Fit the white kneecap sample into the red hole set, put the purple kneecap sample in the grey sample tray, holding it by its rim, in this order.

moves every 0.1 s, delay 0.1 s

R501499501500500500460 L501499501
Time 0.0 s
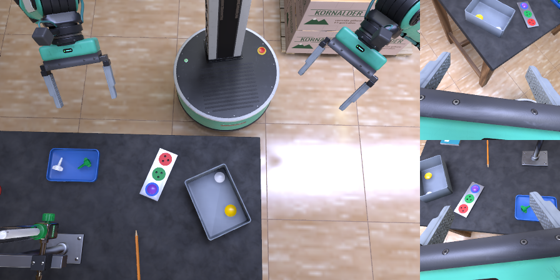C577 R433665307512563423402496481110e379694398 L567664312447566447430501571110e661689365

R508504497502502500460
R520511490505506500460
R523512489505507499460
R516508493504505499471
R510505496502503499500
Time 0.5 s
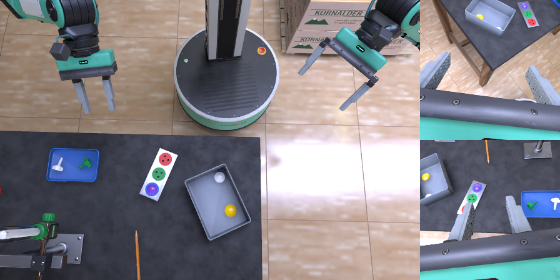C577 R440670303507567426401498489037e374682393 L567664312447566447430501571110e661688365

R509504497502502500500
R509505497502502500500
R511504496502502500500e495465491
R511504496502502500500e495462492
R507504497502503499500e498475492
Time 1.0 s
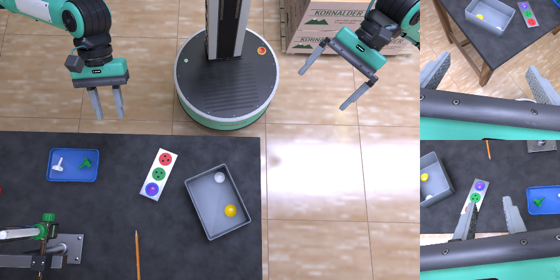C577 R445673300504570429400498493037e371666389 L567664312447566447430501571110e661688365

R506505498502503499500e503496487
R510507496503503499500e509517475
R518511490505506499500e523538452
R527516486507508500500e531544439
R533519483508509500500e540538436
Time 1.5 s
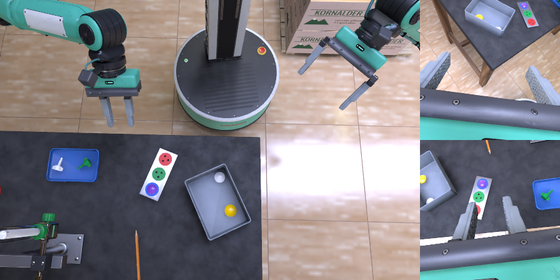C577 R452678296499575434400501502037e374667377 L566663312447566447430501571110e661688365

R537521481509511499500e547534438
R541524481510512499500e548521441
R542526481511512499500e543502448
R540526481513510498500e536491457 L500499502
R538525483515506496500e532486465
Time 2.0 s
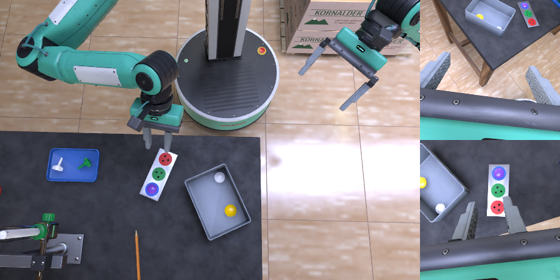C577 R472691284489586451403500522037e397679345 L567664312447566447429501571110e661688365

R537525485517504495500e529485470
R536525486518504494500e530488473
R536525486518504494500e531493476
R535526485517503494500e534503479
R535525486517503494500
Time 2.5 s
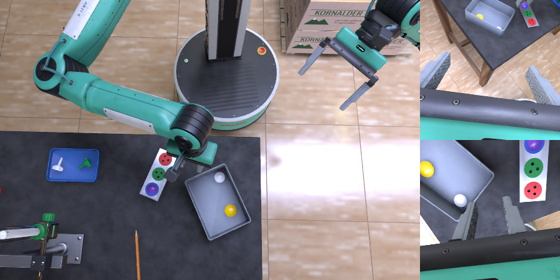C577 R492705275494598481405500531037e413673328 L567664312447566447430501571110e661688365

R534524487517503494500
R531521488516503494500
R526518490513503495500
R518512494508502497500
R508505498503501498500
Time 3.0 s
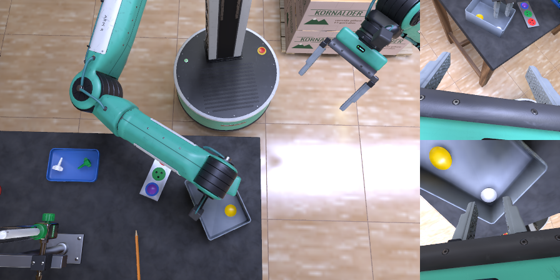C577 R508717267503599510407499536037e433678320 L567664312447566447430500571110e661688365

hold
hold
hold
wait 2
R499498501
hold
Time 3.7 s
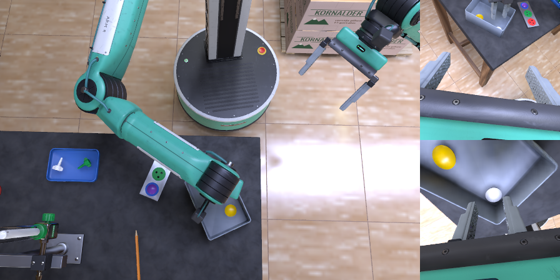C577 R509718267504599511407500537037e435679319 L567664312447566447430500571110e661688365

hold
hold
R499512504
R498525507
R499529508
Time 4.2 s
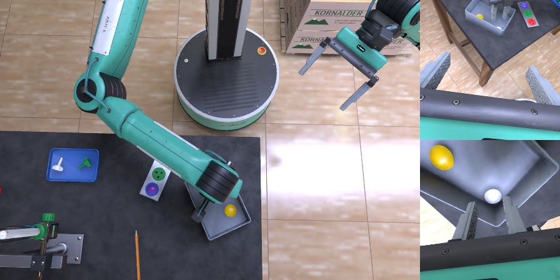C577 R509722268504599511407500537037e435680319 L567664312447566447430500571110e661688365

R500525506
R501519505
R501513503
R500506502
hold
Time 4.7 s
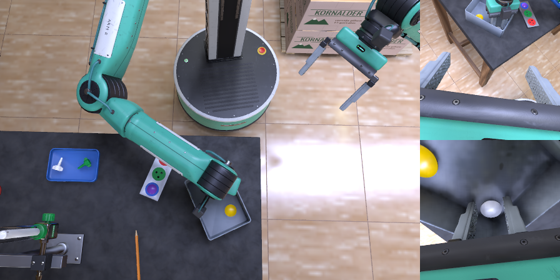C577 R509733270504599511407500537037e434685322 L567664312447566447430500571110e661688365

hold
R500499501
R500499501500500500489
hold
hold
hold
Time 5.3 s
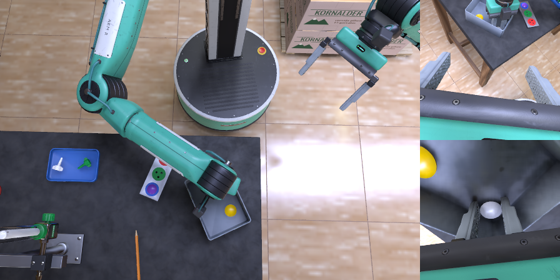C577 R509733270504599511407500537030e434686322 L567664312447566447430500571110e661688365

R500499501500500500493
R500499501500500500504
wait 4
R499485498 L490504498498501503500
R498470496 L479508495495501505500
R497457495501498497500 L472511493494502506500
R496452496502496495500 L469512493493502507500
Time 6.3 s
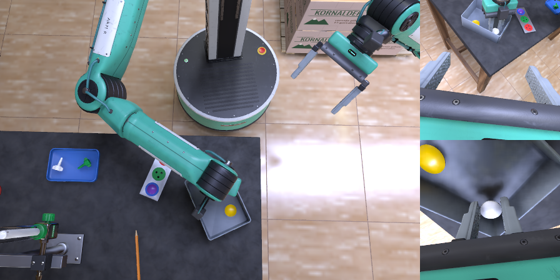C577 R509725269505599511407500537030e434683321 L561666310443561444430500572110e659692365

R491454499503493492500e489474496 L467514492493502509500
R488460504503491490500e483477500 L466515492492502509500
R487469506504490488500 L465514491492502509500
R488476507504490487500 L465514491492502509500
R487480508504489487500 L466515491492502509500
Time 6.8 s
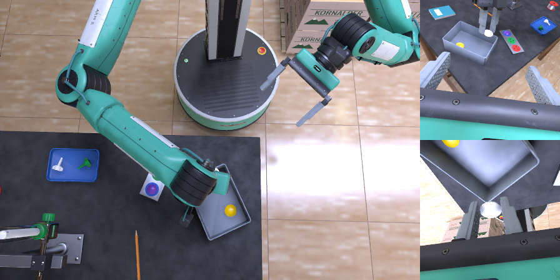C577 R504704269520596519404516523030e427673321 L543674305432543440433499575110e648707366

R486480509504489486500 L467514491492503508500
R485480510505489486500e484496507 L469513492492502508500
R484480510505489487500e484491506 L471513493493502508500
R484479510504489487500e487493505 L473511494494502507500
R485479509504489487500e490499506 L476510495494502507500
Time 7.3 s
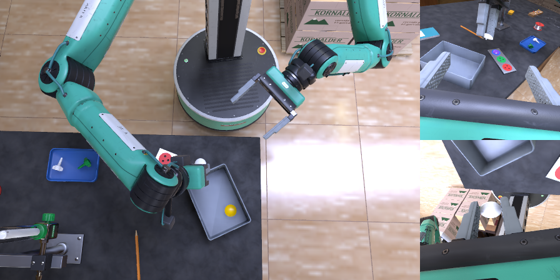C577 R496694274539587532408539505030e418671325 L525683300425524439437500578110e634722370

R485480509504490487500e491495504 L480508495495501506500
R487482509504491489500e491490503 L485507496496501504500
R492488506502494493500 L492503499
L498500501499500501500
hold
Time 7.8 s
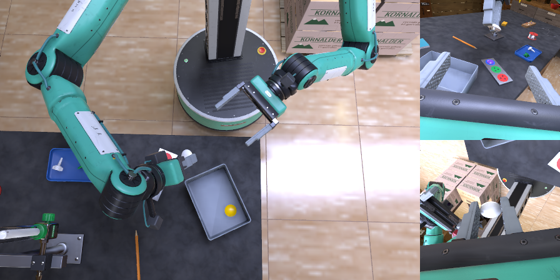C577 R489686277549576542417556494030e412668328 L517686298422515439438501579110e626728373

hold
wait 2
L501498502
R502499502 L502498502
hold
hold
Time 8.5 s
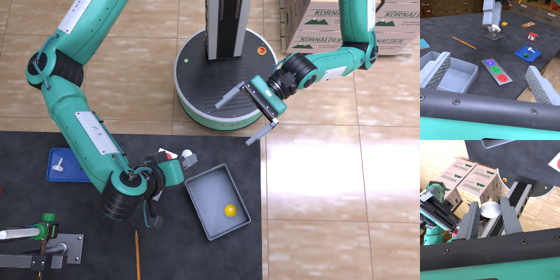C577 R490686277548577542417556494030e412668328 L517686298422514439438500579110e626728374

hold
R495507503501507505500
R489516506501513509500
R486519507500516510500 L500499502
R486519507500516510500
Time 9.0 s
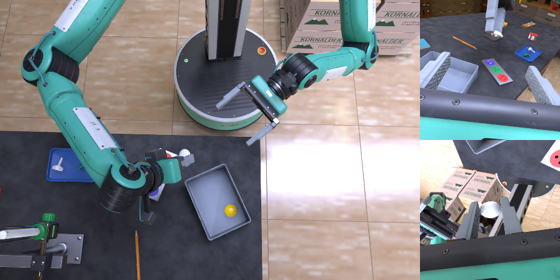C577 R487690279547580537413548506030e408668331 L517686298422514439438500579110e626728374

R486520507500516511500
R486520506500516511500
R486519506500516510500
R486519507501516510500
R485519507501516511500
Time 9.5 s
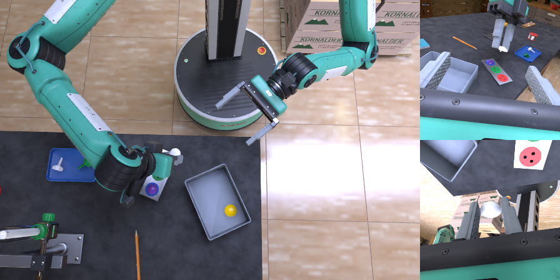C577 R478702282540588524411531533030e399669339 L517686298422514439438500579110e626728374

R486519506500516511500
R486519507500516511500
R487519507500516510500
R487518506500516511500
R489518505500516511500
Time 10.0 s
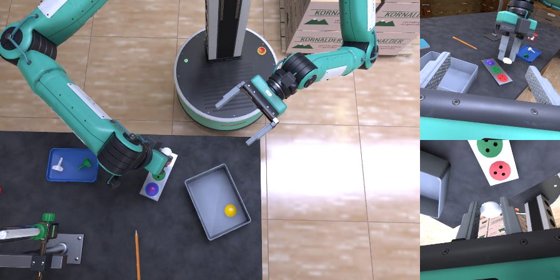C577 R470713285528595515421513560030e393669345 L517686298422514439438500579110e626728374

R490525504500515510500
R492531504500514509500
R495529503500511508500
R499521501500508506500
R500511500500505503500
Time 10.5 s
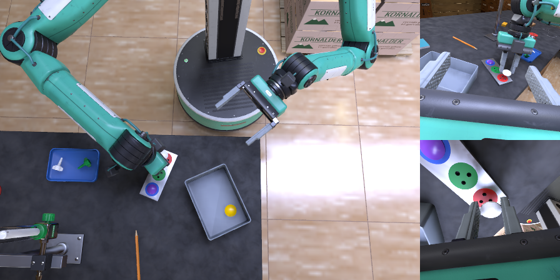C577 R466727287514598511437501578030e392671347 L517686298422514439438500579110e626728374

hold
hold
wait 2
R503500500
R504501498
R504501497
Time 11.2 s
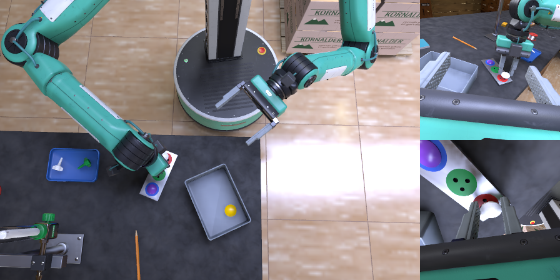C577 R466729286513599510439500579030e393672346 L517686298422514439438500579110e626728374

R503501499
R502502500
R501502501
R501502501
R501502501
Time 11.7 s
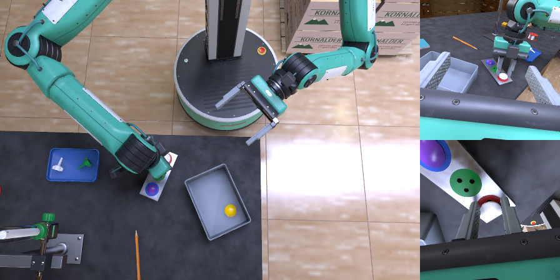C577 R467731285513599510439500579030e394673345 L517686298422514439438500579110e626728374

R501502501
R500501501
R500502501
R500502501
R501503501
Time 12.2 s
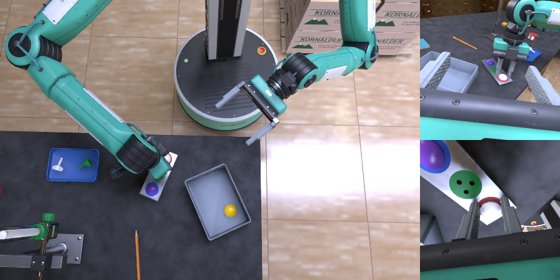C577 R467732285513599510439500579030e394673345 L517686298422514439438500579110e626728374

hold
hold
R500501501500500500511
R500499501
hold
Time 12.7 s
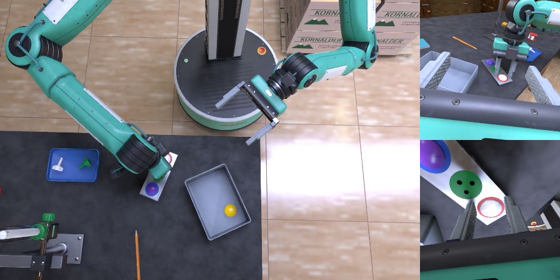C577 R467732285513599510439500579041e394673345 L517686298422514439438500579110e626728374

hold
hold
hold
R500489500499499501506
R499480497497497502500
R498482494492494504500
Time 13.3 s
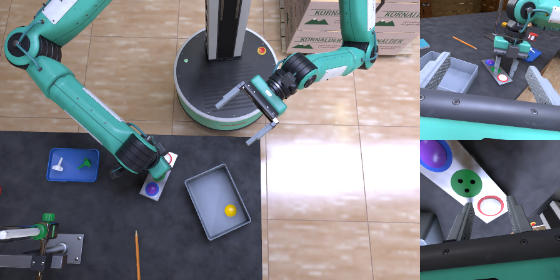C577 R467729285512599509438500579047e394673345 L517686298422514439438500579110e626728374

R497490493489491505500
R497495491487489506500
R497496490487488507500
R496496489487489507500e499493499 L501499501
R496496489487489506500e498495501
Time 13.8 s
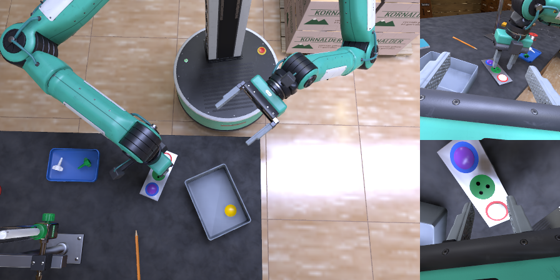C577 R465725279501599490424508565047e393670345 L517686298422514439438500579110e626728374

R496496489486489506500e497498503
R496497490486489507500
R497497490487489507500
R498498489487489507500
R497500490487489507500
